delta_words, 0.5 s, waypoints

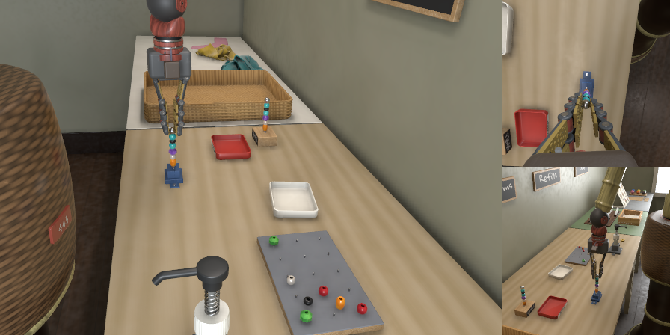R -169 388 931, 0 100 0, -95 0 -31, 14. Camera 531, 2 47 88, 100 -5 0

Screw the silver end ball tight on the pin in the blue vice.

R up 2 away 1 cw 1 open 35
